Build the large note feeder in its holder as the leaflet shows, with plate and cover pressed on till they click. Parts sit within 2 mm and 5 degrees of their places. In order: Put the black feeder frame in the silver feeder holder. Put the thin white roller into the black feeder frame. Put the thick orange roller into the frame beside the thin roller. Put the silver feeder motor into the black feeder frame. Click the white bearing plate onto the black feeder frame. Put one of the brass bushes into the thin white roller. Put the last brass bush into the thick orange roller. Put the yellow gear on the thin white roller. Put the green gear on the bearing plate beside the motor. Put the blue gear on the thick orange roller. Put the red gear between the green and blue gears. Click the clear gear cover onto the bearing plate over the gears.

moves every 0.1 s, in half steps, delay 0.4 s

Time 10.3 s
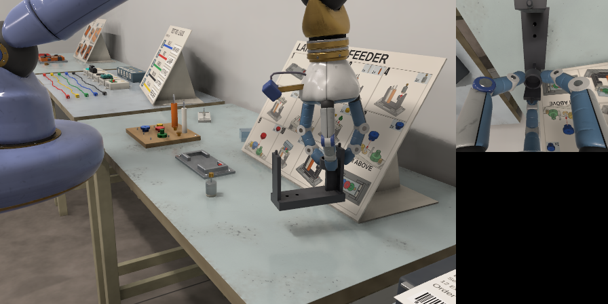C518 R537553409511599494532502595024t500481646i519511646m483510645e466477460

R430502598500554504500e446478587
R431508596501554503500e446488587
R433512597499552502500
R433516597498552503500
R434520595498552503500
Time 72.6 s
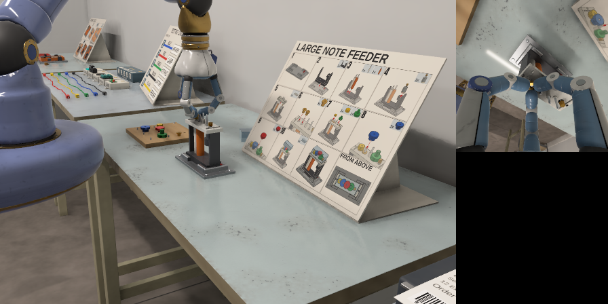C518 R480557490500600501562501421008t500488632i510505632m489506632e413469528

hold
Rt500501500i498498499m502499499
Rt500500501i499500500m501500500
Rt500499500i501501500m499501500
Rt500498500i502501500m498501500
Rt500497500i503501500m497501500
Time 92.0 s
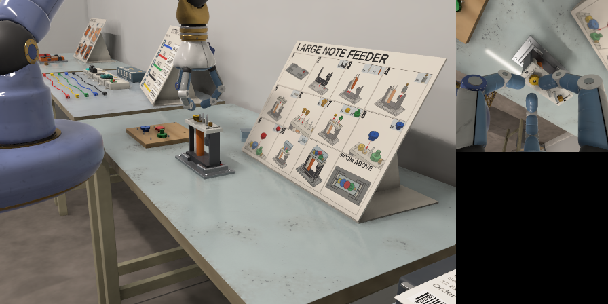C518 R478552493500600501565500424023t500481633i517509632m483510632e408468528

R449542576502468501500
R453552572502472501500
R460558562502476501500
R467560548500480500500e477524514
R481554526500488500500e492526516
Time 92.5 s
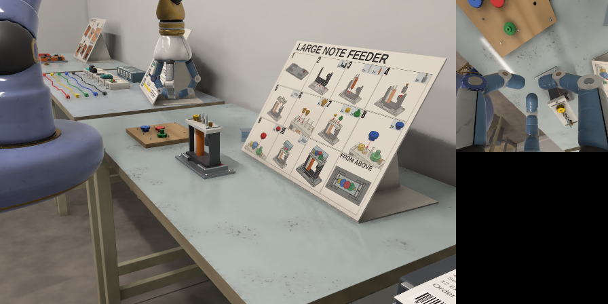C518 R464552514500600500585500448023t500481633i517509632m483510632e387468530

R494542510e504518512
R499524502e507508504
R500508500e504502500
Re503500499
hold
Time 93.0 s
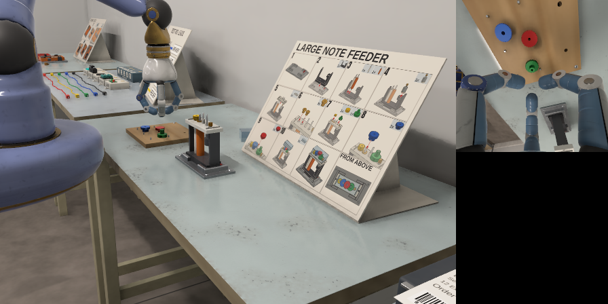C518 R454567529500600499594500466023t500481633i517509632m483510632e379474533

R500500500
R500508500
R500516500
R502520501
R502520501
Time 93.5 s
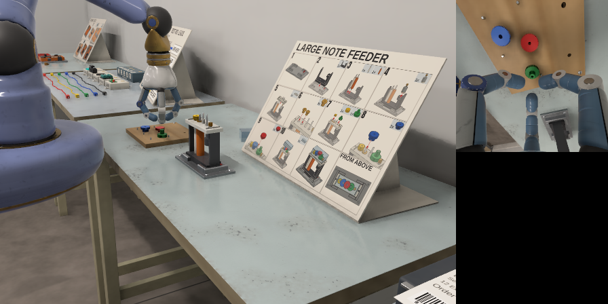C518 R454570529500600500594500466023t500481633i517509632m483510632e380475534

R500518500
R500516500
R500516500502500501500
R500516500
R500510500
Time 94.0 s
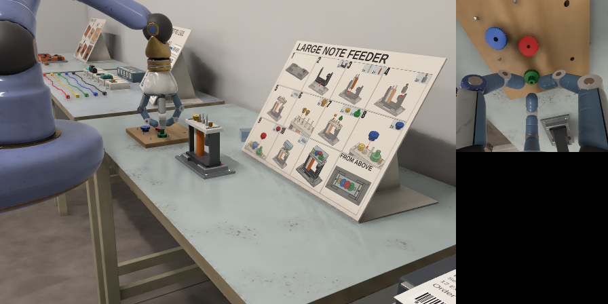C518 R454574529500600500594500466023t500481633i517509632m483510632e381477535

hold
hold
Rt500503500i498499501m502499501
Rt500506500i496498501m504498501
Ri496498500
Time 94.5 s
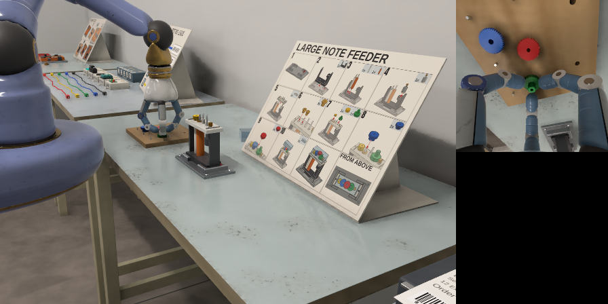C518 R454578529499600501594501466023t500481633i517509632m483510632e383478536

Rt500505500i495497500m505497500
Rt500504500i495497500m505497500
Rt500504500i495497500m505497500
Rt500505500i495497500m505497500
Rt500501499i498499498m502499498
Rt500502497i496498496m504498496
Rt500502497i495497495m505497495
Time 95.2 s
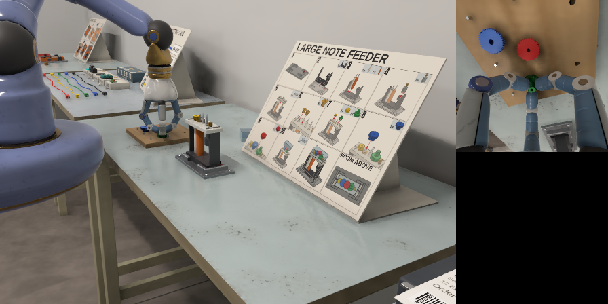C518 R454578529499600501594501466010t500488633i511506633m488507633e383478536

R501496498
R501478498i496498497e492496497
R501456498
R503438492498498499500
R510430480499496502500
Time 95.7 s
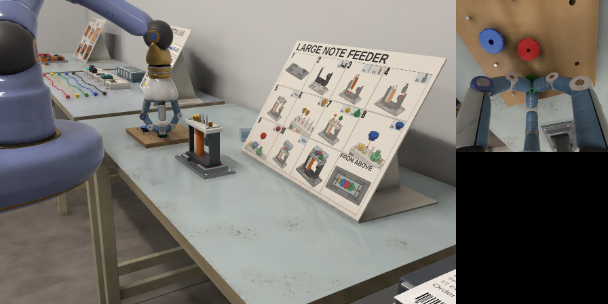C518 R454578529499600501594501466005t500489632i509505632m490505633e383478536

R527428458499492502500e516464479
R541430436500490500500e533464478
R548434422500488500500e544462476
R551438416497486501500
R556446413497484501500
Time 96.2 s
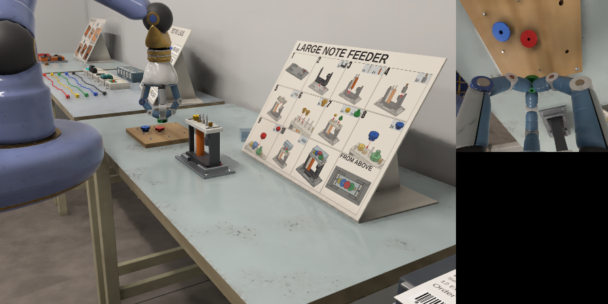C518 R455566527499600501595501468005t500489632i509505632m490505632e381472532

R558456409498484499500
R559470405498484499500e574474469
R560484403498482499500e581484471
R561494406498482499500e583488468
R555502411498486499500e579492465
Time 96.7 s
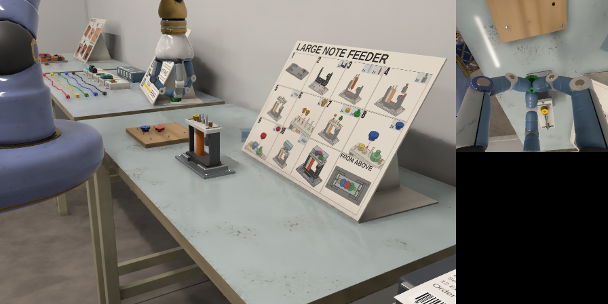C518 R468549508499600501598501479005t500489632i509505632m490505632e393461525

R537516438498490499500e560500477
R522526466498494499500e539508492
R509518487
R502506497
hold
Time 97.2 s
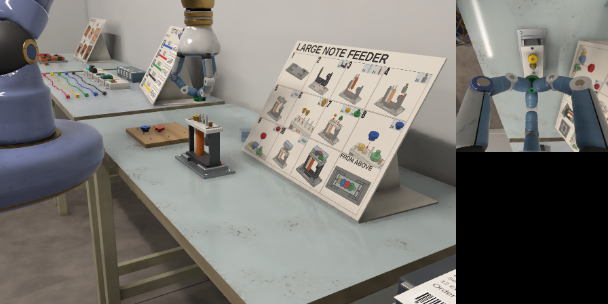C518 R482545485499600501600501493005t500489632i509505632m490505632e414456515

hold
R502506501
R501510503
R501512503t500503498i497497498
R500512500
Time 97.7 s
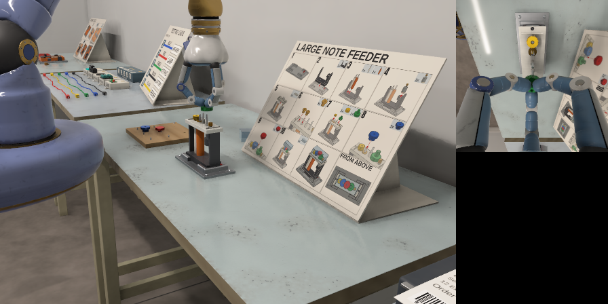C518 R486549479500600500600500497005t500489632i509505632m490505632e419457514

R500512500
R500514500
R500516500
R500516500
R500516500
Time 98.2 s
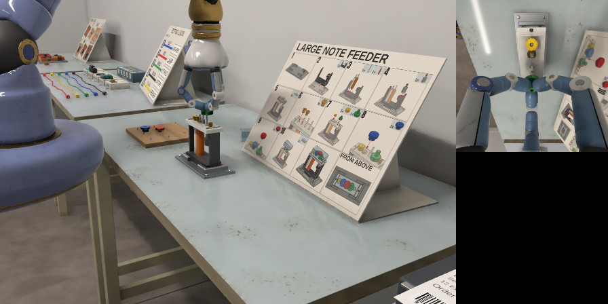C518 R486551479500600500600500497005t500490632i509505632m490505632e420458514

R500516500
R500510500
hold
hold
Rt500501499i498499499m502499499
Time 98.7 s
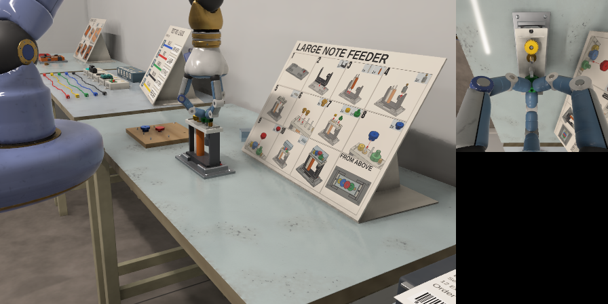C518 R486555479500600500600500497005t500490632i509505632m491505632e422459515

Rt500499500i499500500m501500500
Ri501500500m499500500
Rt500498500i502501500m498501500
Rt500498500i502501500
Rt500497500i503502500m497502500
Ri503502500
Rt500498500
Rm499501500
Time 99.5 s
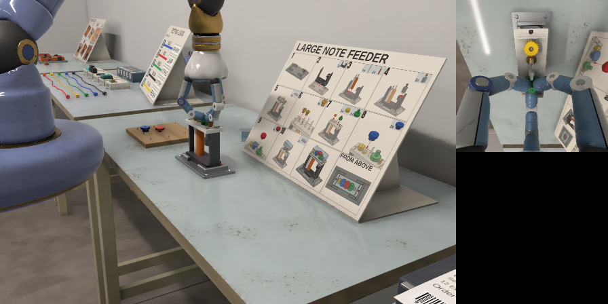C518 R486557479500600500600500497008t500488632i511505633m489506632e422459515

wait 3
R500476500
R498454503e479488496
R484448521e461486501
R470458543e444486509
R453486565500498500500e433494519
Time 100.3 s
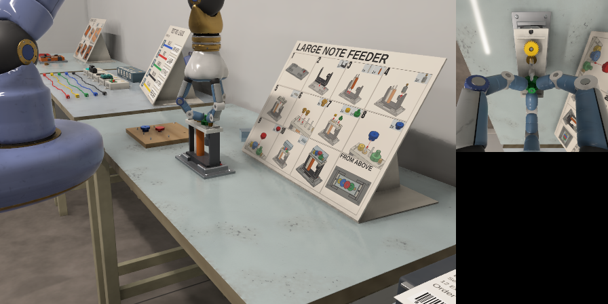C518 R486557479500600500600500497015t500485632i514507633m486507632e422459515

R444516580e428504527
R438530589502498501500e427512529
R435532589501498503500e428516527
R435532589e428516523
R437532590502498501500e430518519
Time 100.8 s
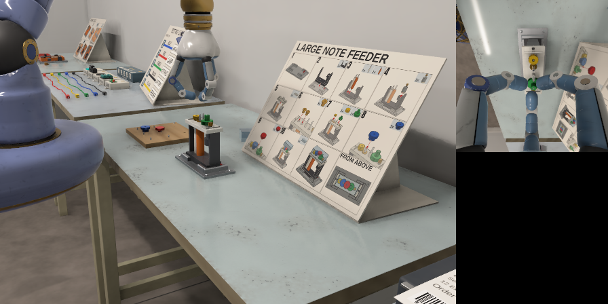C518 R480547487500600500600500497015t500485632i514507633m486508632e410456517

R438532589
R437532588502498501500
R435530589e436524511
R437530588502498501500e439528510
R438530586e447528509
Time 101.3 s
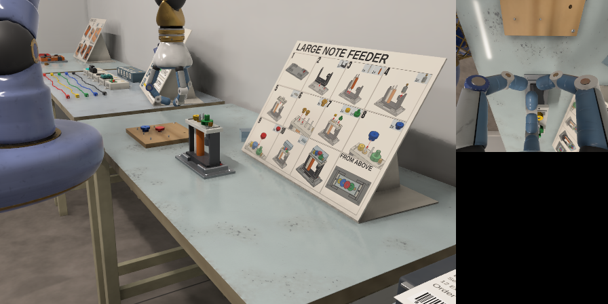C518 R465554509500600500600500498015t500485632i514507633m486508632e390461524

R445530579502498501500
R463532554
R479534529
R494522510
hold
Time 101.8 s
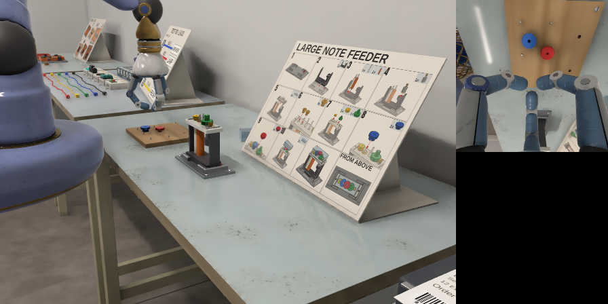C518 R447564534500600500600500500015t500485632i514508633m486508632e373468527

hold
hold
R500510500t500497500i502502500m498502500
R498520499t500491500i507505500m493505500
R498524499i508505500m492505500
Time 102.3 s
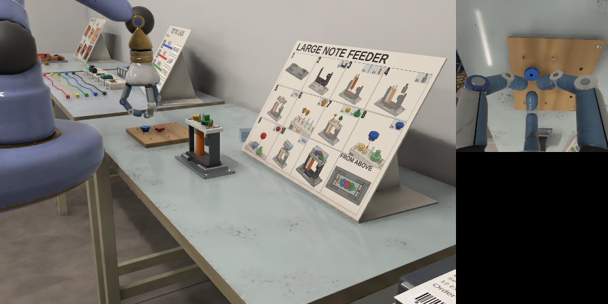C518 R441570542499600500600501500015t500485632i514508633m486508632e370471529

R500522500
R500518500e501514510
R500516500
R500514500
R500512500
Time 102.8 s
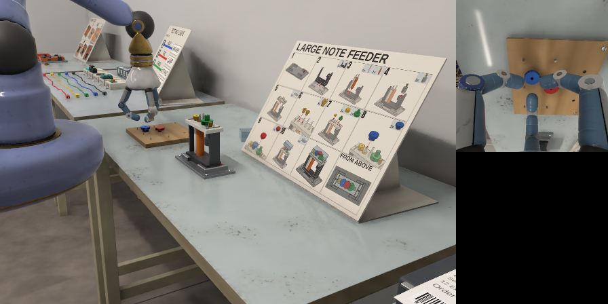C518 R441573542499600500600501500028t500478632i519511633m482511632e371472530

hold
R500502500
hold
R500500500
Rt500504501i498498500m502498500
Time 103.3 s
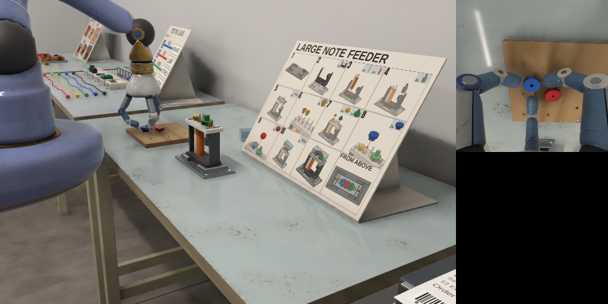C518 R441578542499600500600501500034t500476632i522513633m478513633e371475532

Rt500506501i496497500m504497500
hold
Rt500504500i495498500m504498500
Rt500503500i495498500m504498500
Rt500503500i495498500m504498500
Rt500504500i496497500m504498500
Rt500500499i499499499m501499499
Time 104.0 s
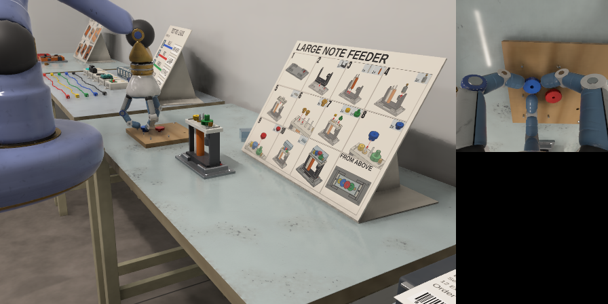C518 R441578542499600500600501500026t500481633i519511633m481511633e371475532

Rt500501498i496498497m504498497
Rt500502497i495497496m505497496
R501498498m504498497
R502478497500498500500i496498498
R508454488500494500500m504498498
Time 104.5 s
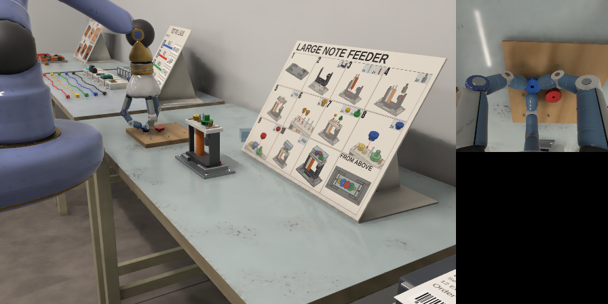C518 R441578542499600500600501500019t500484634i515509634m484509633e371475532

R524440466500482500500e512464477
R542436442500470500500e531456475
R555436429500464500500e543450470
R559436424498460499500e549448468
R559438419497460501500e552450464
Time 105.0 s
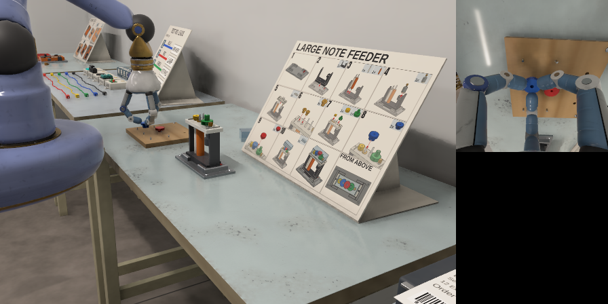C518 R442573541500600500600500503018t500483632i515508632m485509632e371472530

R561444416497458501500e555454462
R565452413498456499500e560460462
R566460412498454499500e565464461
R567472410498454499500e572468458
R568482408498452499500e576474459
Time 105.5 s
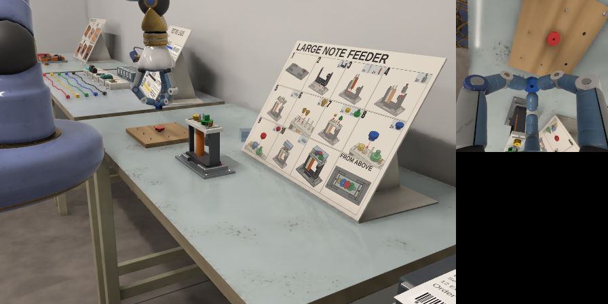C518 R455556523499600501594500535018t500483632i515508632m485509632e382458521

R567488410498452499500t500502499m502497498e575482460
R563494417498456499500e570490464
R545508441498470499500e555500478
R524520466498484499500e537506495
R509516487
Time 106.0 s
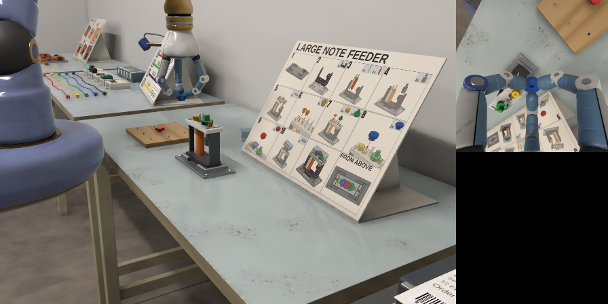C518 R472547500499600501571500570018t500483632i515508632m485509632e400449509

R502506497498498499500
hold
R500500500
hold
R500506500
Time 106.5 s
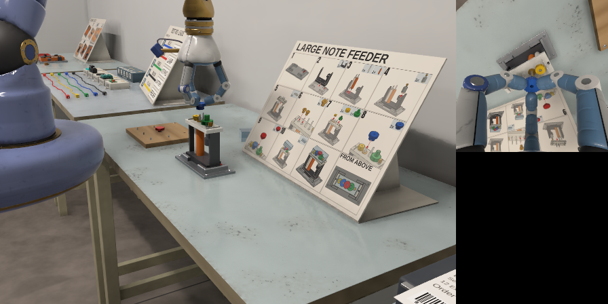C518 R482549487499600501553500585018t500483632i514508632m485508632e413448505

R502512501
R502514501
R501512503
R499512502
R500514500
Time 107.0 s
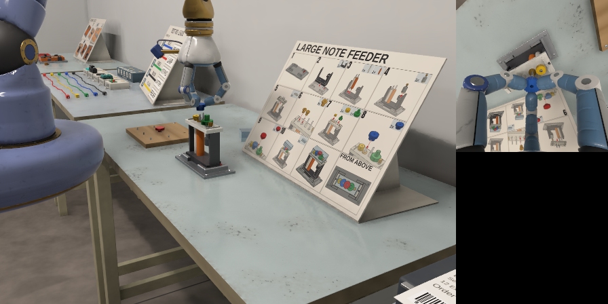C518 R482550487499600500552500585018t500483632i514508632m485508632e413449505

R501516498
R500516500
R500510500
hold
hold
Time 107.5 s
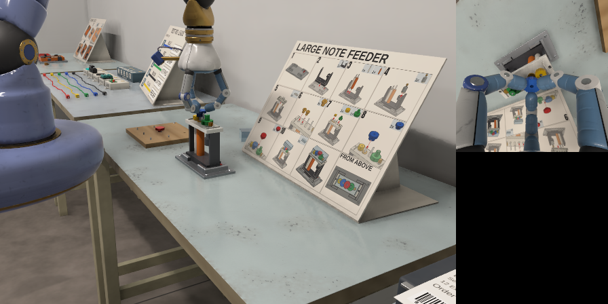C518 R482553487499600500553500585018t500483632i514508632m485508632e415450506

Rt500501500i498499499m502499499
Rt500500501i499500500m501500500
Rt500499500i501501500m499501500
Rt500498500i502501500m498501500
Rt500497500i503502500m497501500
Rt500496500i503502500m497502500
Rt500496500i504503500m497502500
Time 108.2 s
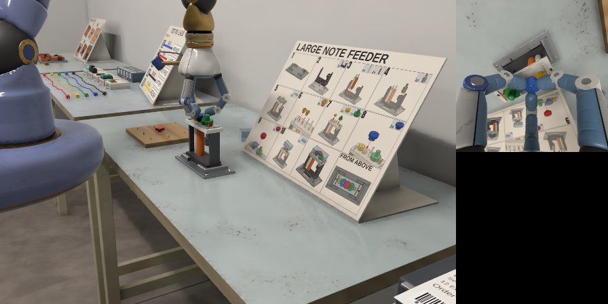C518 R482556487499600500553500585018t500483633i515508632m485508632e416450506

Rt500497500m497502500
Rt500498500
hold
hold
hold
R498478503
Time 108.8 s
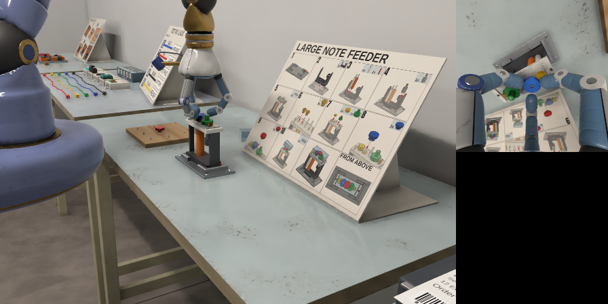C518 R482556487499600500553500585028t500478632i519511632m481510632e416450506

R492460512
R477462540e454488501
R460476569e440492512
R451486587500502500500e435496515
R448492592e438500515
R448502592e443506518
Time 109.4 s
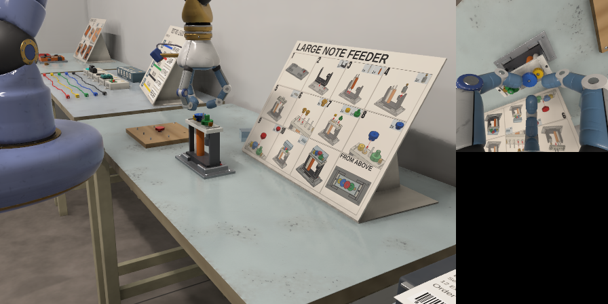C518 R481551489500600500553500585030t500477632i520512632m480511632e413449505

R448512592502502501500e450512522
R449524591e458518525
R450532589e464522529
R452542586e469526533
R454550582502502501500e475530536
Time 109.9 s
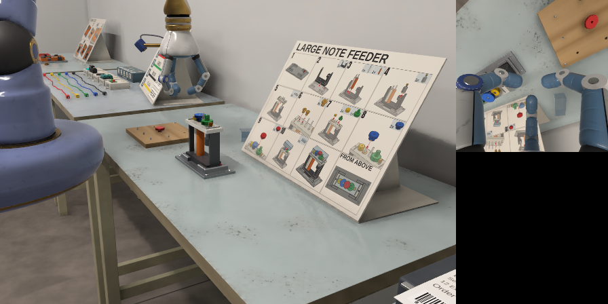C518 R468549512500600500554500584030t500477632i520512632m480511632e397448509

R460556574e482534536
R465558561e487534535
R480554535
R494544513
R500526500
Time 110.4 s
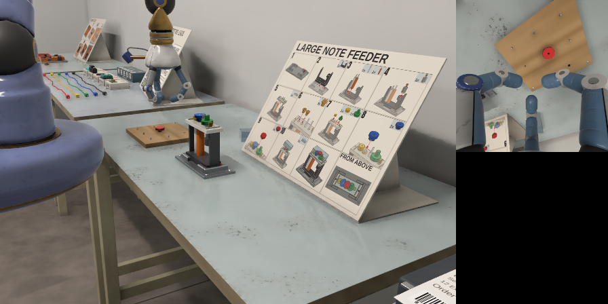C518 R455559535499600500555501583030t500477632i520512632m480511632e387455518

hold
hold
hold
R502510501t500498500i502501500m499501500
R499522502
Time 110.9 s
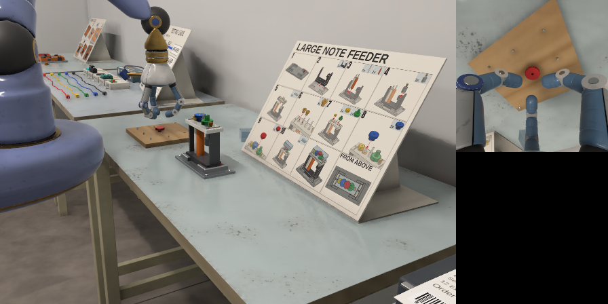C518 R451570541499600500555500583030t500477632i520512632m480511632e387462524

R499526502
R499524502
R500518500
R500516500
R500514500
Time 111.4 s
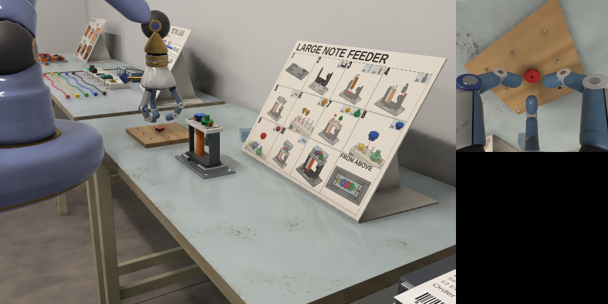C518 R451573541499600500555500583033t500475632i521512632m479512632e387462525

R500512500
R500506500
hold
hold
Rt500506500i496498500m504498500
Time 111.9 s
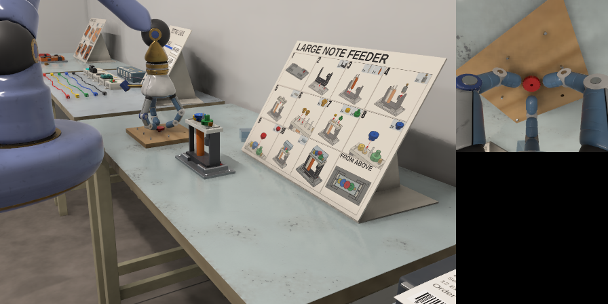C518 R451578542499600500555500583034t500475632i522513632m479512632e389465527

hold
Ri496498500
Rt500503500i496497500m504498500
Rt500503500i496497500m504498500
Rt500503500i496497500
Rt500504500i496498500m504498500
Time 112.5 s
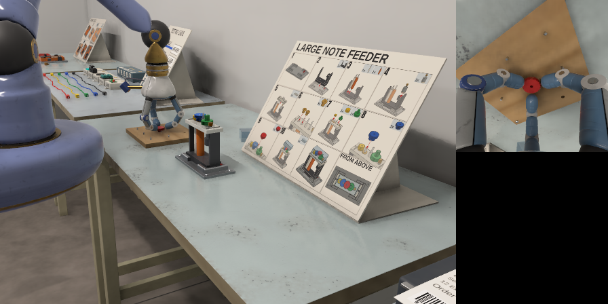C518 R451579542499600500555500583026t500480632i519511632m481510632e389465528

Rt500500499i499499499m501499499
Rt500501498i496498497m504498497
Rt500502498i495497496
R501490498e493500500
R503466495i496498498
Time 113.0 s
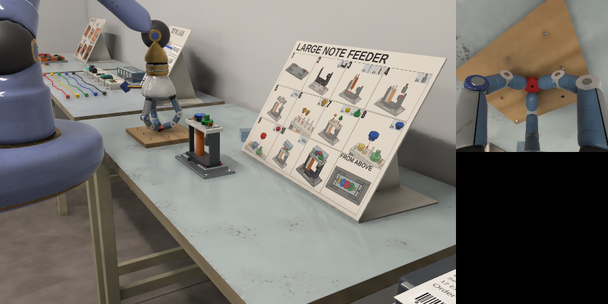C518 R451578542499600500555500583019t500483633i515509633m485509633e389465528

R512446477
R528438449
R540434431e515462462
R544432421
R546434418498498499500
R548438414
